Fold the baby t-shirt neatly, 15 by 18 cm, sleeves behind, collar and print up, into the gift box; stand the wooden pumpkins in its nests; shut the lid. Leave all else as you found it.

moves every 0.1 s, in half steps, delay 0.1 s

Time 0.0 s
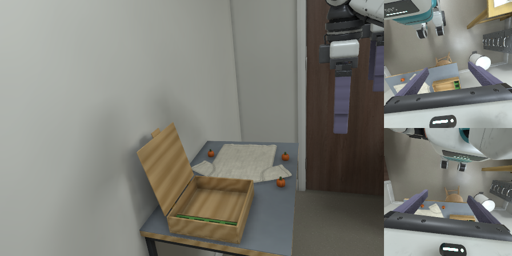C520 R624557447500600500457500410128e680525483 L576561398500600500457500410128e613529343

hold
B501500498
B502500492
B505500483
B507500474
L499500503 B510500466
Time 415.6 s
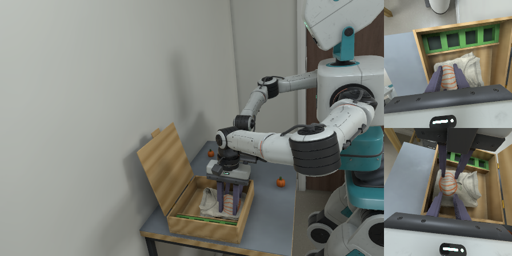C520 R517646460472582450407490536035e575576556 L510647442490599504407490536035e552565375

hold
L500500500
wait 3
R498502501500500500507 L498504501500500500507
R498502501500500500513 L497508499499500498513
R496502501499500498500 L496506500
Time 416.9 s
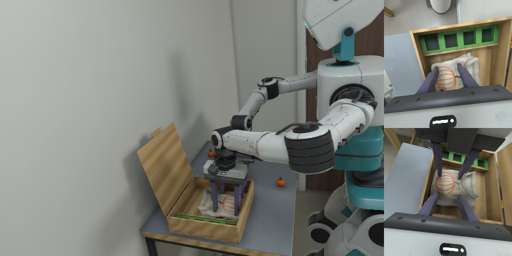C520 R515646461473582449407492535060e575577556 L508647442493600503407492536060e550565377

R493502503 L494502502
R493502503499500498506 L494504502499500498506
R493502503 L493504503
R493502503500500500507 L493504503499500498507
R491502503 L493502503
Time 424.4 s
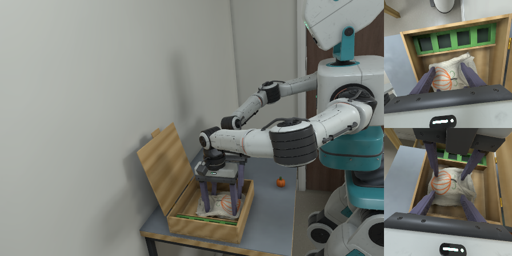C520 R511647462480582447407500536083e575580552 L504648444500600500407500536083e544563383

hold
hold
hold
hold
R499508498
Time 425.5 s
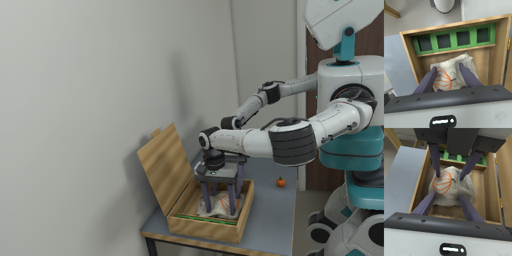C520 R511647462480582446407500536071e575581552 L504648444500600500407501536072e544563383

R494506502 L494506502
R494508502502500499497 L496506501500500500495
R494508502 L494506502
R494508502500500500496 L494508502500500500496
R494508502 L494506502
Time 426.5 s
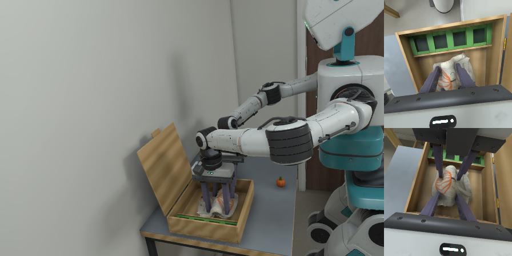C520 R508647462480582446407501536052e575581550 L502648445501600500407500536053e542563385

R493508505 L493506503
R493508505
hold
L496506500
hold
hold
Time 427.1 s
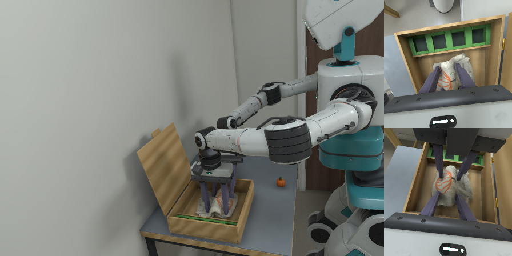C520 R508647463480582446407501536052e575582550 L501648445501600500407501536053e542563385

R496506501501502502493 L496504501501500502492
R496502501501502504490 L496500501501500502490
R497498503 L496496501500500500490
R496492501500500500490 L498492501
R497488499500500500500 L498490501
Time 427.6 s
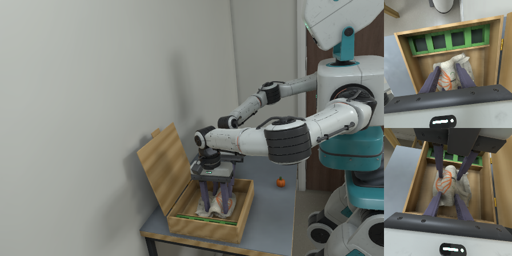C520 R507646463479582447407500536037e575581551 L501647445500600500407500536050e542563385

R497486499500500500494 L499488503501500502490
R499488498 L499490503
R497490499 L499492503
hold
L500498500500500500497
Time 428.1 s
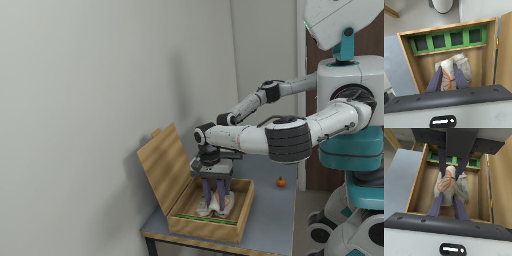C520 R507643463479582447407500536032e575579551 L501644446500600500407499536033e542562385

L500500500
R500500500500500500494 L500500500500502500496
hold
hold
hold
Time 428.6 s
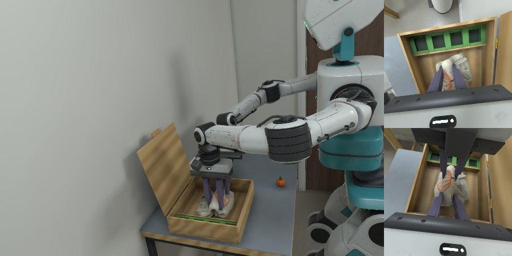C520 R507643463479582447407500536032e575579550 L501644446500600500407500537027e542562385

hold
hold
R500500500500500500494 L500500500500498500493
hold
hold
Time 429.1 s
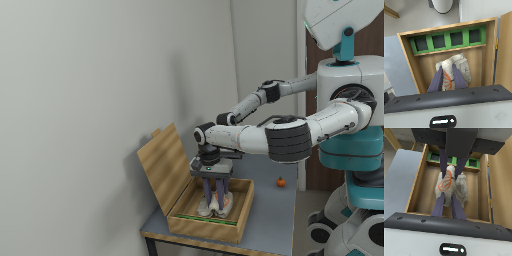C520 R507643463479582447407500536021e575579550 L501644446500600500407500536027e542562385

L498500501500500500504
hold
hold
R500500500500500500492 L500502500500500500491
hold
L500500500
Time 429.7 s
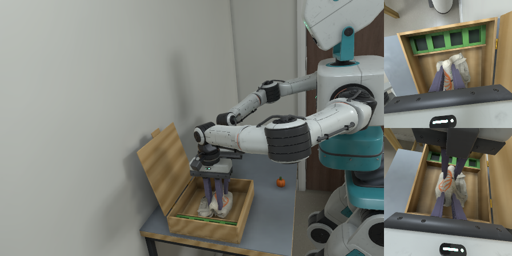C520 R507643463479582447407500536021e575579550 L500644446500600500407500536022e542562385

hold
hold
hold
R500502500500500500492 L500500500500500500492
hold
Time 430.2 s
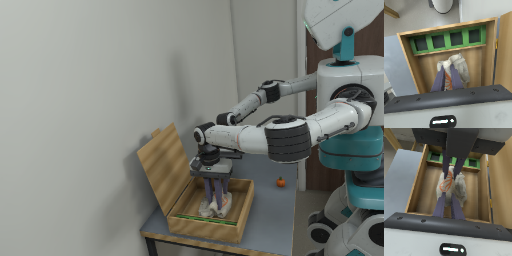C520 R507643463479582447407500536017e575579550 L500644446500600500407500536016e542562385

R500500500500500500493 L500500500500500500493
R500500500500500500493 L500500500500500500493
R498500501500500500493 L500500500500500500493
hold
hold
hold
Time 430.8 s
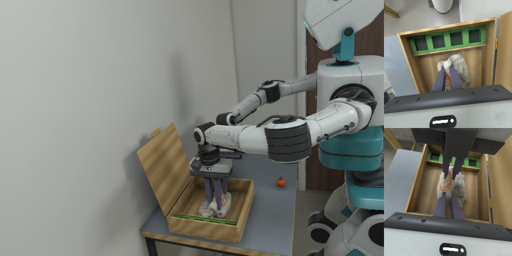C520 R507643463479582447407500536014e575579550 L500644446500600500407500536014e542562385

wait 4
R500500500501500502510 L500500500500500500510
R500500500501498502509
hold
hold
L500500500499500498497
hold
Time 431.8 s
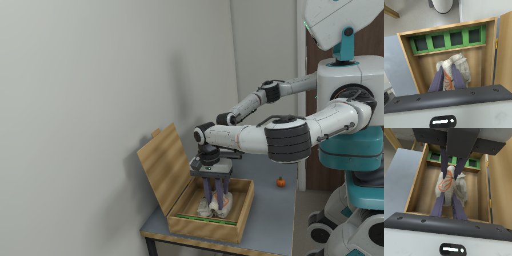C520 R506643463479582447407499536024e575579550 L500644446500600500407500536024e542562385

L500500500500500500509
hold
hold
hold
R500496500 L500498500
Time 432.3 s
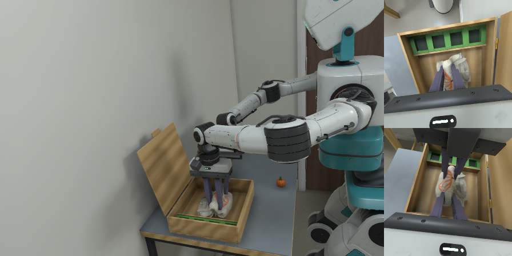C520 R507643463479582447407499536024e575579550 L500644446500600500407500536022e542562385

R500494500 L500494500
R500488500 L500488500
R500484500 L500484500
R500484500 L500484500
R500486500 L500486500
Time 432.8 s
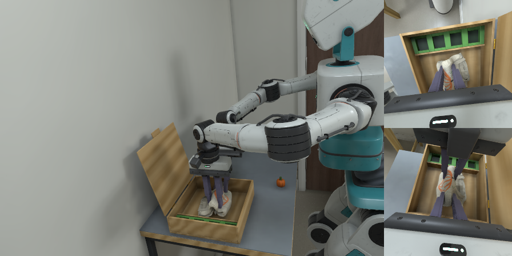C520 R506641463479582447407499536024e575578551 L500642446500600500407500536023e542562385

L500492500
R500496500
hold
R500500500500500500497 L500500500500500500497
hold
hold
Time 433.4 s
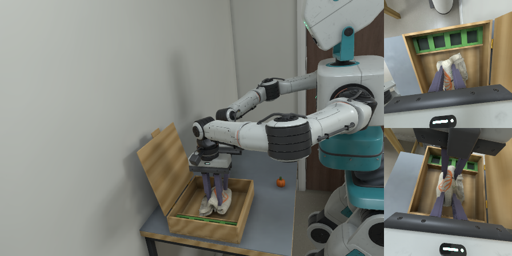C520 R507639463479582447407499536024e575577551 L500640446500600500407500536023e542561385

hold
hold
hold
R500500500500500500494 L500500500500500500495
hold
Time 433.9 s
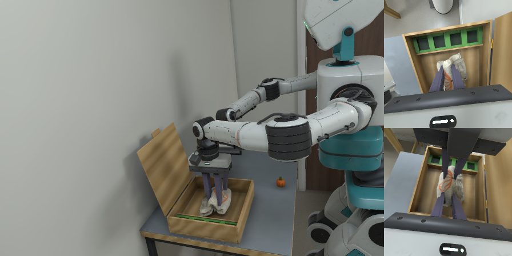C520 R507639463479582447407499536017e575577551 L500640446500600500407500536018e542561385

hold
hold
R500500500500500500491 L500500500500500500491
hold
hold
hold
R500500500500500500493 L500500500500500500493
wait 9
R500500500500500500510 L500500500500500500510
R500500500500500500508 L500500500500500500509
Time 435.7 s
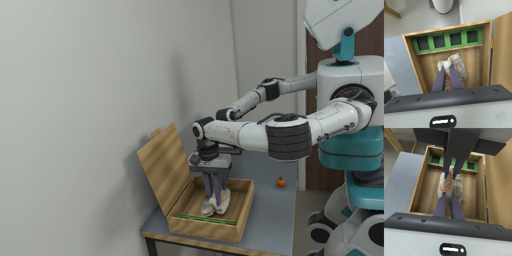C520 R507639463479582447407499536014e575577551 L500640446500600500407500536014e542561385

hold
hold
R500500500500500500507 L500500500500500500506
hold
hold
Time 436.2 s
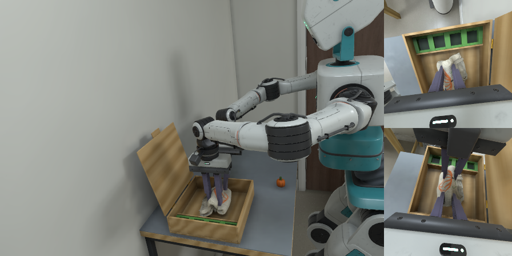C520 R507639463479582447407499536023e575577551 L500640446500600500407500536023e542561385

hold
hold
hold
R500500500500500500504 L500500500500500500504
hold
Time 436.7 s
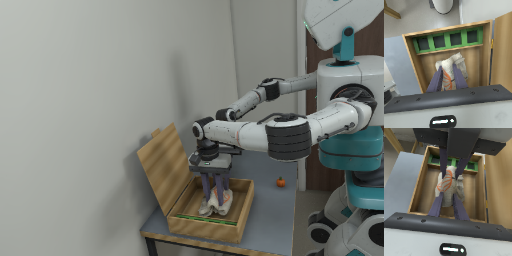C520 R507639463479582447407499536030e575577551 L500640446500600500407500536030e542561385

hold
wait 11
R500498500500500500508 L500498500500500500509
R500498500500500500516 L500498500500500500516
R501498502
R501498504500500500523 L497498499500500500523
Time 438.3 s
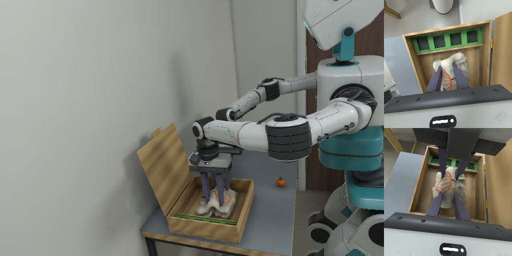C520 R507639463479582447407499536034e575577551 L500640446500600500407500536034e542561385

hold
R503500501499500498504 L500500500500500500507
R503500501 L500500500
R501500504500500500500
hold
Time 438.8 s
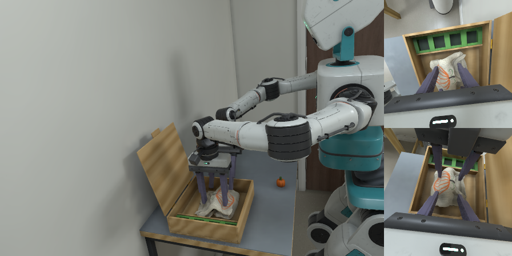C520 R507638463480582447407500536061e575577552 L500640446500600500407500536062e542561385

hold
L499500498
R501500502500500500503
hold
R500502500 L500502500
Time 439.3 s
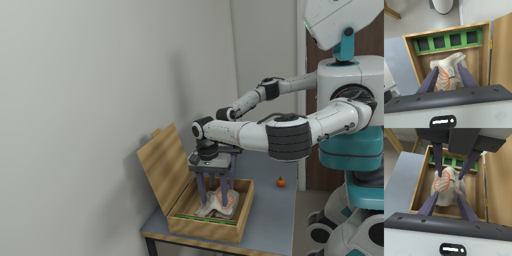C520 R507638464479582447407500536061e575577552 L500640446500600500407500536062e542561385

R500506500 L500506500
R500508500 L500508500
R500510500 L500510500
R500510500499500498500 L500510500
R500512500 L500512500
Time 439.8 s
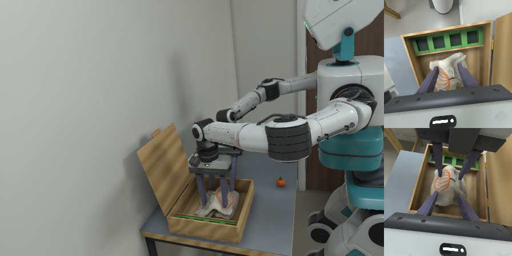C520 R507640464480582447407500536064e575577552 L500641446500600500407500536062e542562385

R500514500 L500514500
R500516500 L500516500
R500516500 L500514500
R500516500499500498497 L500514500499500498500
R500514500 L500514500
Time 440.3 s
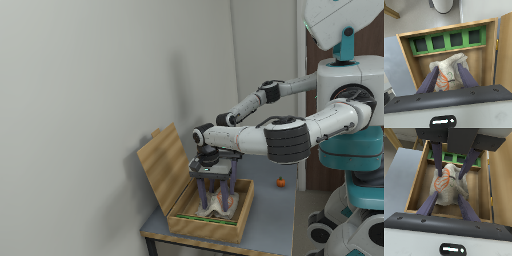C520 R507644464480582446407501536064e575580552 L500645446501600500407501536062e542563385

hold
R500502500500500500496
R500500500500500500490
R500502500500500500503
hold
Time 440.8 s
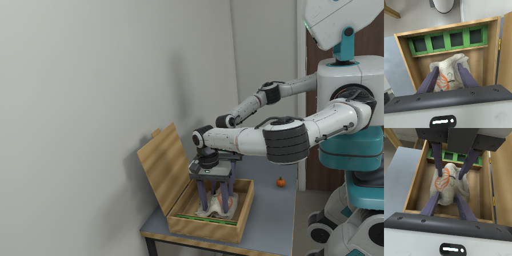C520 R507646464481582446407502536053e575581551 L500647446501600499407501536062e541563386

R500500500
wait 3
L500502500
R499502498
R499504498 L500504500
R499506496
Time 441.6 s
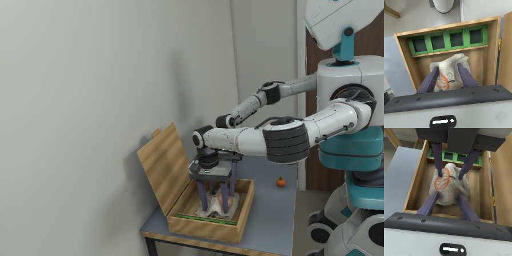C520 R507646464481582446407502536063e575581551 L500647446501600500407501536062e541563386

hold
R499504498 L500502500
R499504498 L500504500
hold
hold
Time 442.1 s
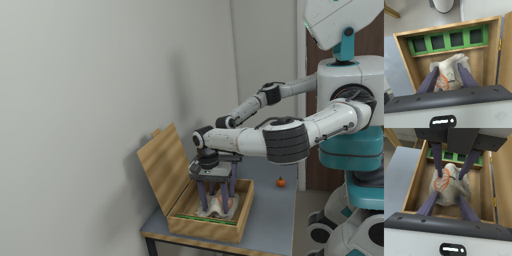C520 R507647463481582446407502536063e575582550 L500647446501600500407501536062e541563386

L500502500
R499504498 L500504500
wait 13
R499504498500500500504 L500502500500500500504
R499504498500500500508 L500502500500500500508
hold
R500502500500500500512 L502502499500500500512
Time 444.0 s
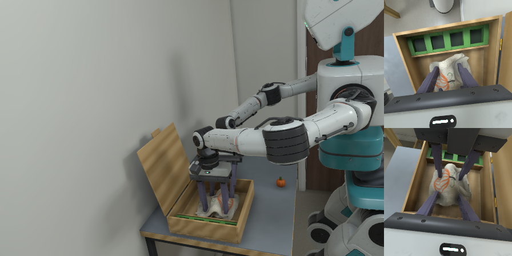C520 R507647463481582446407502536063e575582550 L500648446501600499407501536061e541564386

R502502499
R502502499500500500504 L502502499500500500504
hold
R500504500501500502504 L501502497500500500505
hold
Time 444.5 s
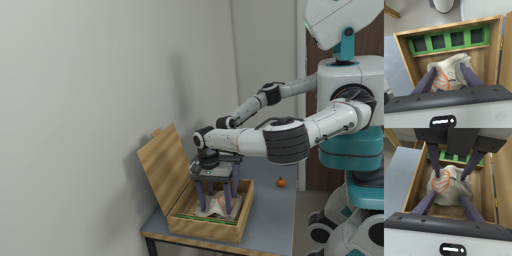C520 R507647463481582446407502536079e575582550 L500648446501600499407501536077e541564386

R500502500502500499504 L500502500500500500504
L500502500
R501502497500500500504 L502502499500500500504
hold
R502502499500500500505 L500502500503500501504
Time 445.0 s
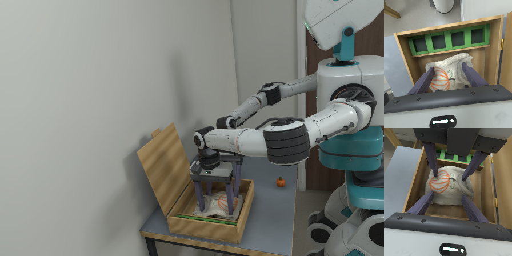C520 R507647463481582446407501536090e575582550 L501648445501600499407501536089e542564386

hold
R500502500500500500504 L501502497500500500505
hold
R500502500500500500504 L502502499500500500504
R502502499 L502502499
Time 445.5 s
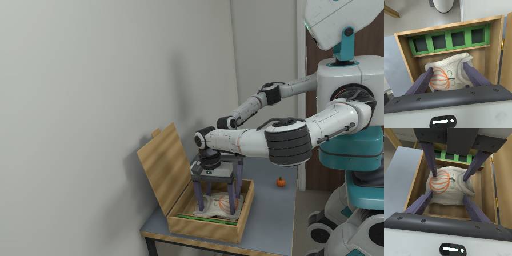C520 R508647463481582446407502536098e575582550 L501648445501600500407501536098e542564385

R502502499501500502504 L502502499500500500504
hold
hold
L501502497
R499502498
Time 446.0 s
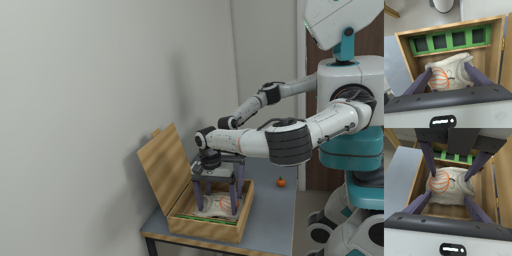C520 R508647463480582446407501536105e575582551 L501648445501600500407501536105e542564385

hold
hold
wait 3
R502488499 L500488500
R503474501503502501500 L500474500501500502500
R501468502 L500468500
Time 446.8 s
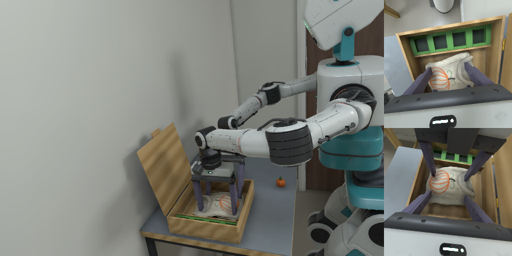C520 R508646462480582446407501536106e575581551 L502647445501600500407501536105e543564384

R500468500501500502497 L500468500501500502500
R498472501 L498472501
R501476502501500502500 L498476501
R501482502 L500484500501500502500
R498488501500500500497 L500488500501500502495
